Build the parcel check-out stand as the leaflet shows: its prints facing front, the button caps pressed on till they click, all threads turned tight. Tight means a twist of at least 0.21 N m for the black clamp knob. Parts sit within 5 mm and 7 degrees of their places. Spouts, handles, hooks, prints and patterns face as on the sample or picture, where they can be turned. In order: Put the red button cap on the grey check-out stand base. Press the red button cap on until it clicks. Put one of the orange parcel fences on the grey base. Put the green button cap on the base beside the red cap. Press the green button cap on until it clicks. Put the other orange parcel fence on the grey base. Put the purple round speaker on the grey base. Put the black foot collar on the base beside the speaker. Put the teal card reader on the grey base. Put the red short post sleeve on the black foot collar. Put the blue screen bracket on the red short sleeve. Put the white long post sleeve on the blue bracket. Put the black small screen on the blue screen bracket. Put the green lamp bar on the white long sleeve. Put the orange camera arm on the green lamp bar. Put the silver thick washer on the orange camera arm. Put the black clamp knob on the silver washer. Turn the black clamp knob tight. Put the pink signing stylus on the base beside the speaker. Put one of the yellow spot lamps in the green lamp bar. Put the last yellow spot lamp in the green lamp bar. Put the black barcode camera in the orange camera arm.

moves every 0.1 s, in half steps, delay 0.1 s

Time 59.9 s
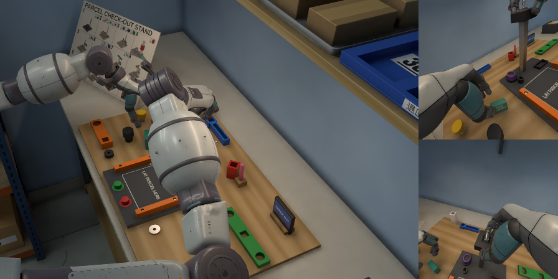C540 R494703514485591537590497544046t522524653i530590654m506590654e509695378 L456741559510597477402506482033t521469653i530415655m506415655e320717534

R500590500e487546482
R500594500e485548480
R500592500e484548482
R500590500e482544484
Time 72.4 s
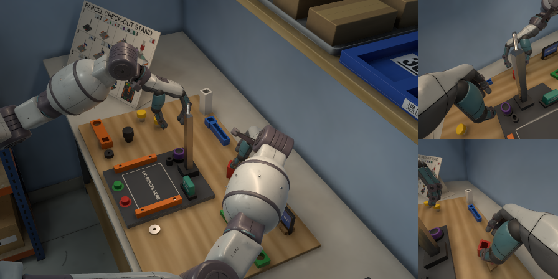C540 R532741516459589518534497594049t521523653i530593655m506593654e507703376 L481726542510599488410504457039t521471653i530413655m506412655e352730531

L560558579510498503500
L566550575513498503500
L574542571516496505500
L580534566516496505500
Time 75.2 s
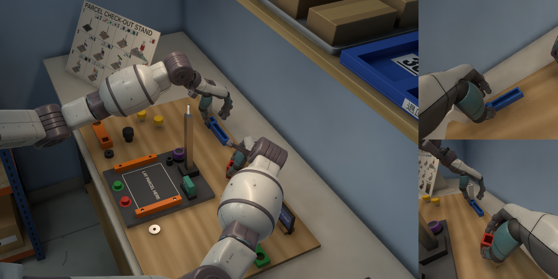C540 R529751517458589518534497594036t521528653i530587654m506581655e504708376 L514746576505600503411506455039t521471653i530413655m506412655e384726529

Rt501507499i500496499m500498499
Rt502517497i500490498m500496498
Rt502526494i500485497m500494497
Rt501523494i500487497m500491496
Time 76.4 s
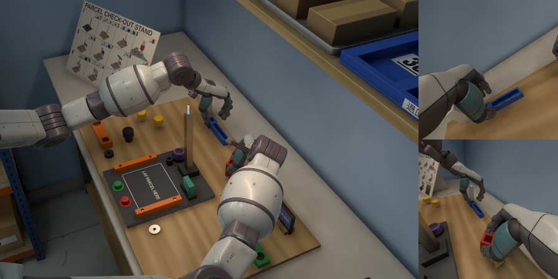C540 R529748517459589519535497593028t522532653i529582654m506579655e505708376 L514747576505600503411506455039t521471653i530413655m506412655e384726529

R483400492500520500500
R472390490501522498500e529456464
R463394491500524500500
R461392492500524500500
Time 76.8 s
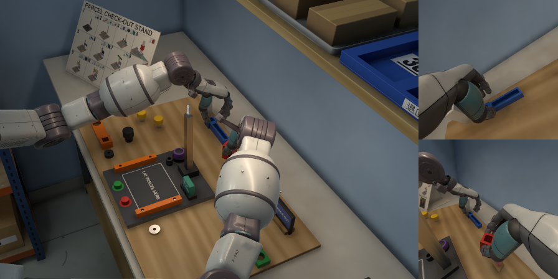C540 R524726516463589525549496587028t522532653i529582654m506579655e510701369 L514746576505600503411506455039t521471653i530413655m506412655e384726529

R461394492500522500500t500524493
R461392495500522500500e518454497
R463392496500522500500e516448505
R464394497500520500500e513446513
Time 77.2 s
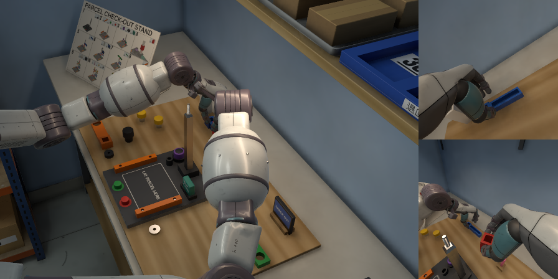C540 R516704514468589532564495577028t522532653i529581654m506579655e514692366 L514746576505600503411506455039t521471653i530413655m506412655e384726529

R463392499500520500500e509444520
R454396500499520502500e506444528
R443404504499522502500e504444534
R428432504500526500500e497454539
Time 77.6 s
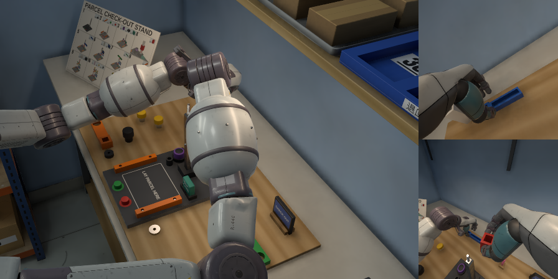C540 R508681514473589537575496566028t522532653i529581654m506579655e516680370 L514746576505600503411506455039t521471653i530413655m506412655e384726529

R418464504498528499500
R440502501498520499500
R470530502498510499500
R493528499499504502500
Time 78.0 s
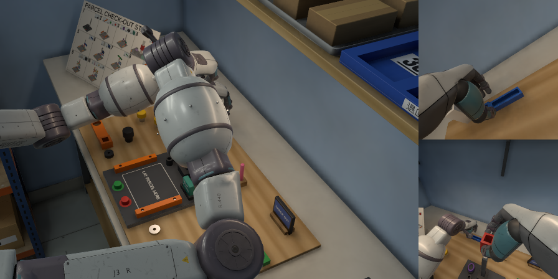C540 R494676515481589540585495552028t522532653i529581654m506579655e515674377 L514746576505600503411506455039t521471653i530413655m506412655e384726529

R500510500
hold
hold
Rt500523493
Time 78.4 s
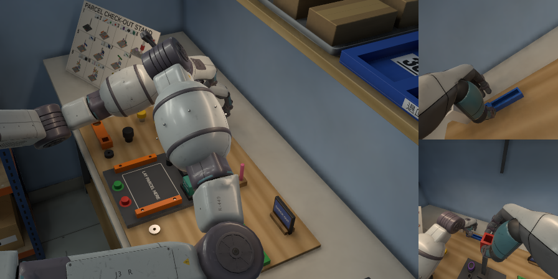C540 R494678515480589540586496551028t522532653i529581654m506579655e514676377 L514746576505600503411506455039t521471653i530413655m506412655e384726529

hold
R501506498501500498500
R501516498505502497500
R498528499507502495500
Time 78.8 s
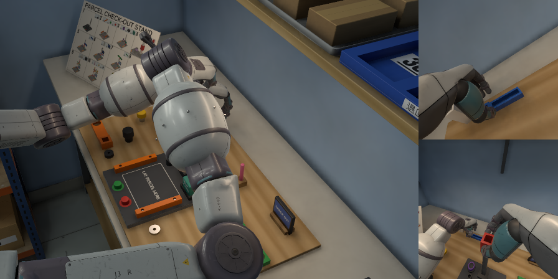C540 R494679515481589541586495551028t521532653i529581654m506579655e514676377 L514746576505600503411506455039t521471653i530413655m506412655e384726529

R498536499
R500542500e500520490
R500546500
R500550500
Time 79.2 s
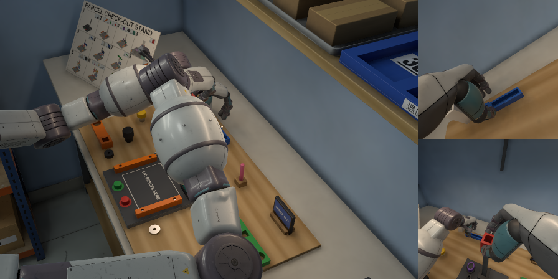C540 R494686515483588543586492550028t521532653i529581654m506579655e514681375 L514746576505600503411506455039t521471653i530413655m506412655e384726529

R500554500
R500568500e493536487
R500580500e492540484
R500588500e489546481
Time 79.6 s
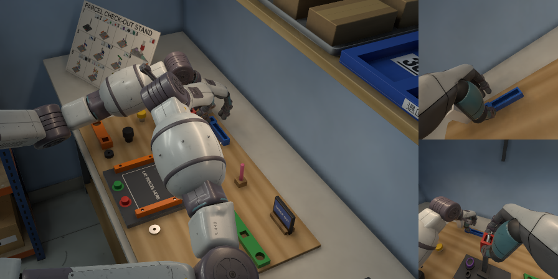C540 R494700515483589543586492550028t521532653i529581654m506579655e513688373 L514746576505600503411506455039t521471653i530413655m506412655e384726529

R500592500e488550483
R500590500e485550483
R500592500e484550485
R500588500e484546485
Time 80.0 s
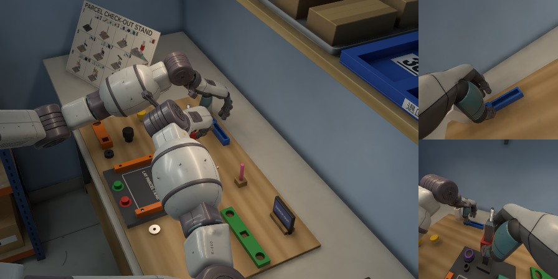C540 R494720515483589543586492550028t521532653i529581654m506579655e510699369 L514746576505600503411506455039t521471653i530413655m506412655e384726529

R498588499e484544485
R500576500e486538489
R500554500
R500536500
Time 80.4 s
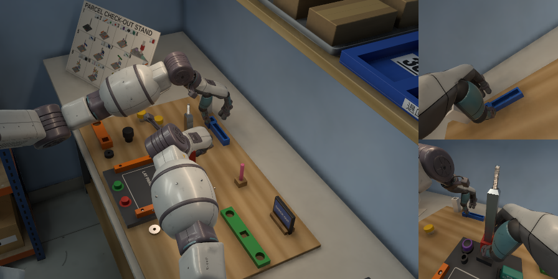C540 R494737515483589543586492550028t521532653i529581654m506579655e507708366 L514746576505600503411506455039t521471653i530413655m506412655e384726529

R500524500
R498516499
hold
R500502500
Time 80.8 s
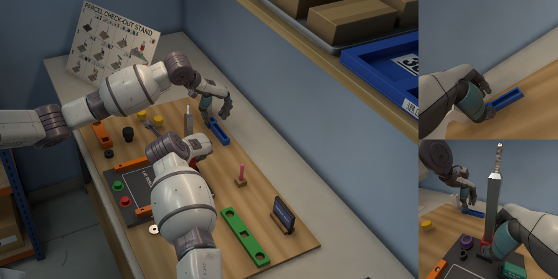C540 R494741515483588543586492550028t521532653i529581654m506579655e506711365 L514746576505600503411506455039t521471653i530413655m506412655e384726529

hold
hold
Rt500512498i500493498m500494498 L506512489502500501500
Rt501500500i500499500m500499500 L512524479
Rt500499500i500501500m500501500 L515532471
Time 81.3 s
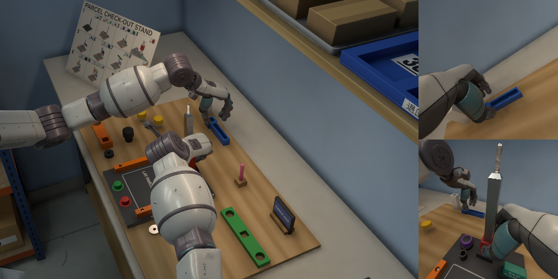C540 R494741515483588543586492550028t521532653i529581654m506580655e506711365 L515747575505600503411506455039t521471653i530413655m506412655e384726529

L515530471t500497500i500501500m500502500
Rt499500500i500501500m500501500 L514528473t500494500i500505500m500505500
Rt499499500i500501500m500501500 L512524479m500505500
Rt499496500i500505500m500505500 L506514489t500495500i500505500m500505500
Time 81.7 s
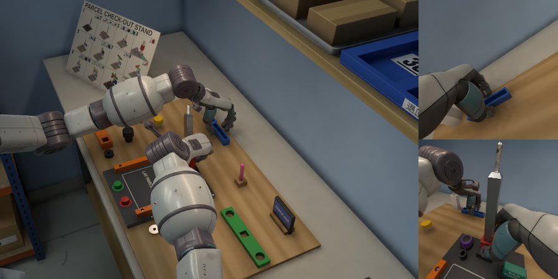C540 R494741515483588543586492550032t522530653i529583655m506581655e506711365 L518754569504600503411506455032t521468653i530415655m506415655e386730526

Rt500492500i500508500m500512499 L501506496t500496500i500505500m500505500
Rt500494500i500506500m500509499 Li500505500m500505500
R502498497t500498500 Lt500496500i500505500m500506500
R515492478t500501500 Lt500501500i500505500m500506500
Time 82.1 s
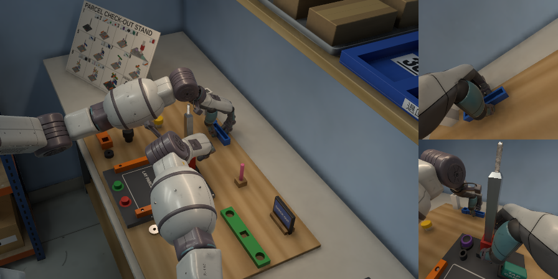C540 R494741515483588543586492550047t521523653i529590655m506591655e506711365 L518755568505600504411506455022t521464653i530421655m506421655e386731525

R529486457t500504500i500498500m500498500e516486454 Lt501495499i500503499m500501499
R546482439t500506500i500495500m500495500e521478435 Lt501485495i499508497m500503497
R559482432m500495500e521476425 Lt502474492i499512495m500505497
R575486434497500500500t500504500i500495500m500495500e520474427 Lt502474492i499514495m500507497
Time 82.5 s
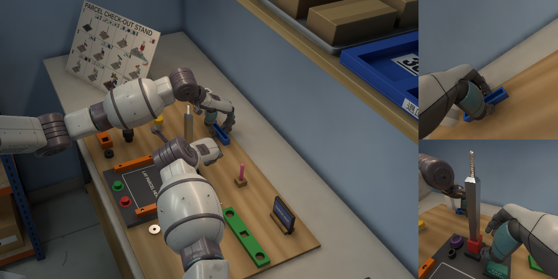C540 R501738505483588544586491550040t521528653i529587655m506588655e508709357 L518756568505600503411506455019t521462653i530423654m506422654e386731525

R585492438496500499500t500503500i500495500m500495500e518472432 Lt503476492i500515495m500508497
R592492443494500498500t500503500m500496500e516468441 Li500516495m501509497
R592494443491502495500t500503500m500497500e514466447
R590494441488504493500t500499500m500499500e514462457
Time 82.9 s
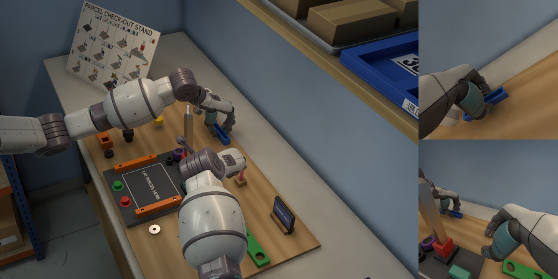C540 R519736492485590541586492550031t521531653i529582655m506583655e512703342 L518756568505600503411506455018t521461653i530423654m506422654e386731525

R587496442482504491500t500505499i500496499m500498499e513460467
R589494443480504489500t500500501i501500500m500499500e514458476
R589494443479506488500t500501500i500499500e513458480
R590494444477506487500t501507499i500496499m500498500e513460487
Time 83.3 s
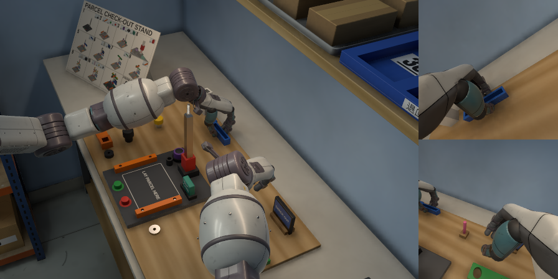C540 R539735478492595529587492549027t521533653i530580654m506581654e515694334 L518756568505600503411506455018t521461653i530423654m506422654e386731525

R589494446474506487500t500501500i500501500m500501500e511460496
R587498449473506486500m500501500e509464502
R582500455476506486500e509468507
R563504466480504489500
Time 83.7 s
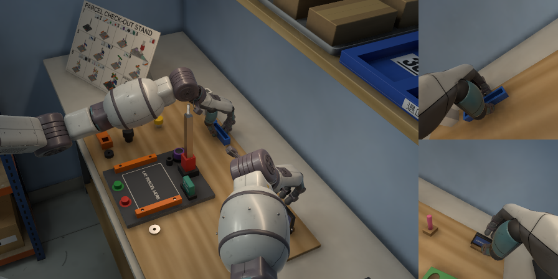C540 R558735466502599511588493546026t522535653i530581654m506582654e517686332 L518755568505600504411506455018t521461653i530423654m506422654e386731525

R544502476485504493500
R522498489
hold
hold
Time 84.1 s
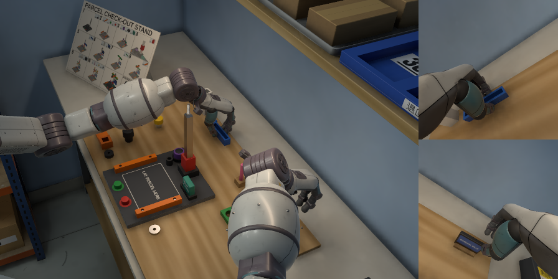C540 R567735461506600503589493545027t522534653i530581654m506582654e518683334 L518756568504600504411506455018t521461653i530423654m506422654e386731525

hold
R500502500 L500478500
L501452498
L503424490
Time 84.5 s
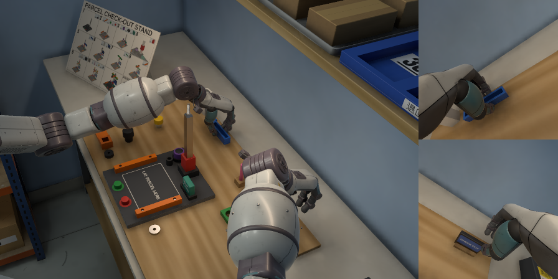C540 R567735461507600503589493545027t522534653i530581654m506582654e518683334 L518753568504600503411506455018t521461653i530423654m506422655e386731525

L502410478
L501402467
L498404458500500500500
L494410447
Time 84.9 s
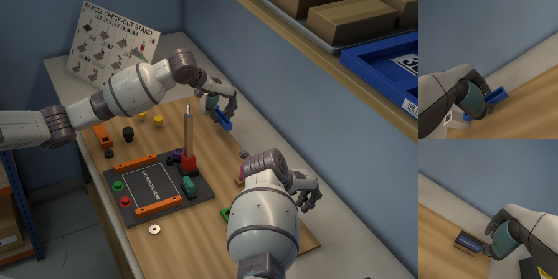C540 R567735461507600503589493545027t522534653i530581654m506582654e518683334 L519733562505600504411506455018t521461653i530423654m506422655e389726528

L489414440500502500500
L484416436
L483416435
L484418434
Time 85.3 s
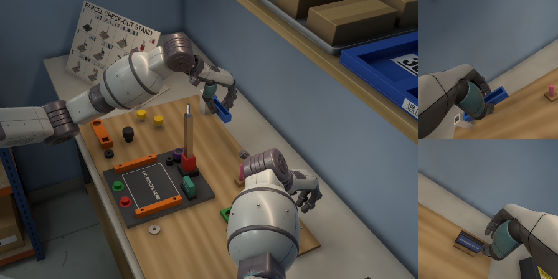C540 R567735461507600503589493545027t522534653i530581654m506582654e518683334 L516715549506600504411507455018t521461653i530423654m506422655e392723529

L484422431
L482428427
L480430423
L476436417
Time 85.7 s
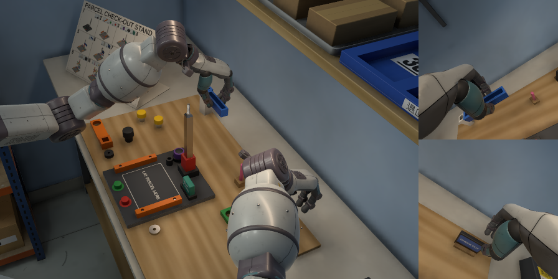C540 R567735461507600503589493545027t522534653i530581654m506582654e518683334 L512699534506600504411507455018t521461653i530423654m506422655e397719530

L473438415e528478500
L472444414e512456520
L469446414e499430540
L468454415e493418548
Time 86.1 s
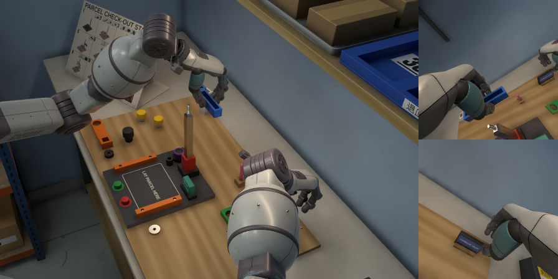C540 R567735461507600503589493545027t522534653i530581654m506582654e518683334 L506686516506600505411507455018t521461653i530423654m506422655e401713531

L471464421e491420544
L480490445e484442533
L490514471e476466524
L496520489e482486513
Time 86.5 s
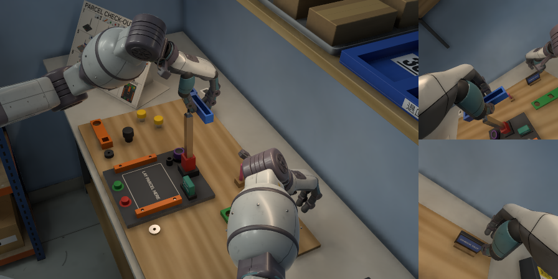C540 R567735461507600503589493545027t522534653i530581654m506582654e518683334 L501680503506600505411507455018t521461653i530423654m506422655e399698540

hold
hold
hold
hold
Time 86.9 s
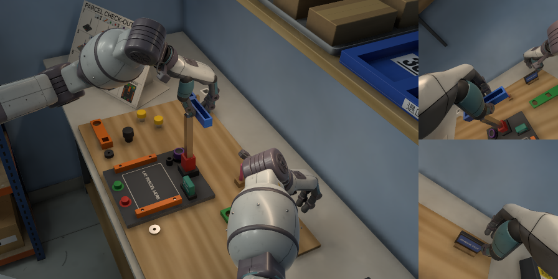C540 R567735461507600503589493545027t522534653i530581654m506582654e518683334 L501683501505600504411506455018t521461653i530423654m506422655e397696542

hold
L500516500500502500500
L500532500
L500540500
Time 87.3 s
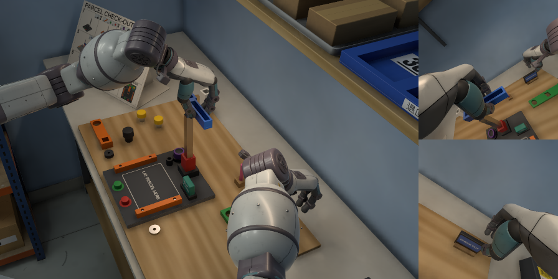C540 R567735461507600503589493545027t522534653i530581654m506582654e518683334 L501685501505600504410506456018t521461653i530423654m506422655e396697541

L500540500
L500542500502500501500
L500542500
L500550500
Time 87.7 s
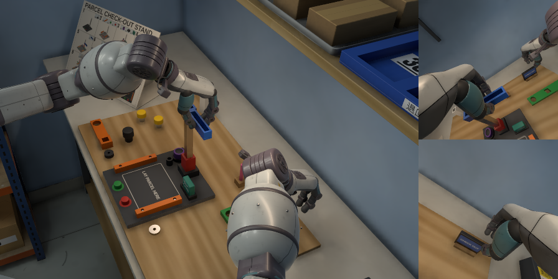C540 R567735461507600503589493545027t522534653i530581654m506582654e518683334 L501694501505600504410506456018t521461653i530423654m506422655e393701541

L500560500
L500572500
L500580500e463530496
L500584500e461530497
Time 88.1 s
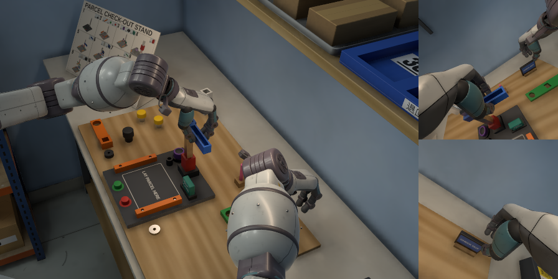C540 R567735461507600503589493545027t522534653i530581654m506582654e518683334 L501708501505600504410506456018t521461653i530423654m506422655e387707540

L500582500
L498580499
L500570500
L500556500
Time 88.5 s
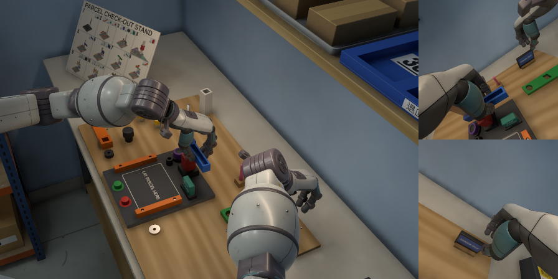C540 R567735461507600503589493545027t522534653i530581654m506582654e518683334 L501725501505600504410506456018t521461653i530423654m506422655e380714539

L500538500
L500522500
L498516499
R500500500 L498510499
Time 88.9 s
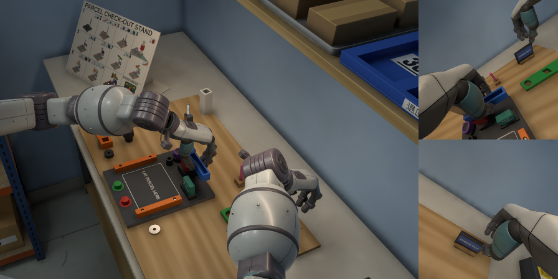C540 R567735461507600503589493545027t522534653i530581654m506582654e518683334 L501733501505600504410506456018t521461653i530423654m506422655e377717537

hold
hold
Lt501488497i500508498m500505498
Lt501500500i500501500m500501500
Lt500501500i500499500m500499500
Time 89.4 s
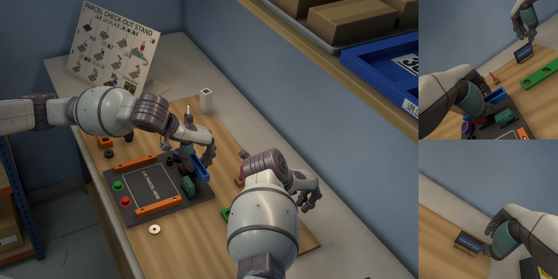C540 R567735461507600503589493545027t522534653i530581654m506582654e518683334 L501734501505600505410506456019t521461653i530422654m506422655e376718537

hold
Lt500500499i500499500m500499500
Li500499500m500499500
Lt500504500i500495500m500494500
Lt500507501i500494500m500493500
Lt500506501m500495500
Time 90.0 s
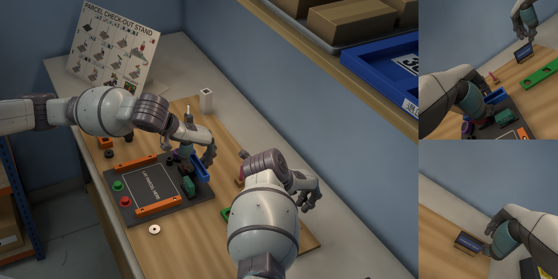C540 R567735461507600503589493545027t522534653i530581654m506582654e518683334 L501734501505600504410506456025t521464652i530419655m506419655e376718537

hold
Lt500501500
hold
L500486500
L500458500
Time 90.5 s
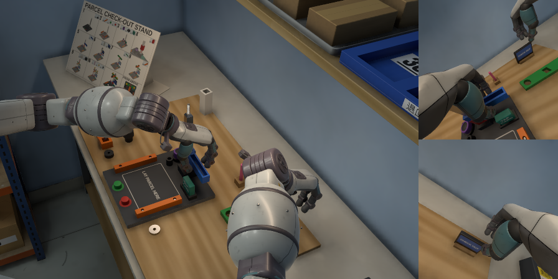C540 R567735461507600503589493545027t522534653i530581654m506582654e518683334 L501734501505600504410506456035t521470653i530415655m506414655e376718537

L511434509498500499500t500503500i500497500m500497500e524470511
L529422525494498498500t500506500i500494500m500494500
L548422546491496495500t500507500i500493500m500493500
L558432562487496494500
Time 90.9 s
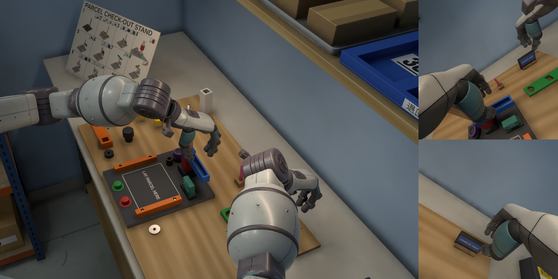C540 R567735461507600503589493545027t522534653i530581654m506582654e518683334 L503721504506600503411506456040t521472653i530412655m506412655e381713539

L557448579485496493500
L552460592483494492500
L535478604483492489500
L514496611483492489500e466492514
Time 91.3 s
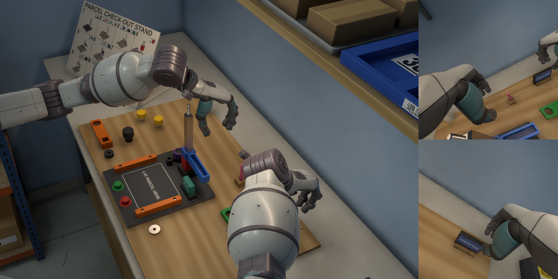C540 R567735461507600503589493545027t522534653i530581654m506582654e518683334 L514710517509599494412505453049t521477653i530407655m506407655e387708540

L493514615485494490500
L480522615487494490500
L473528611489494491500
L469528610491496493500
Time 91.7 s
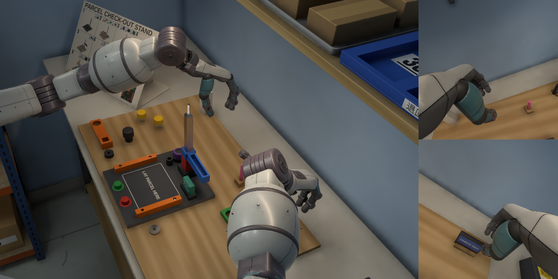C540 R567735461507600503589493545027t522534653i530581654m506582654e518683334 L516710542517597481415505448050t521477653i530407655m506407655e379707542

L467528609492496494500
L468526608492496494500
L468528608491496493500
L470528609489494491500
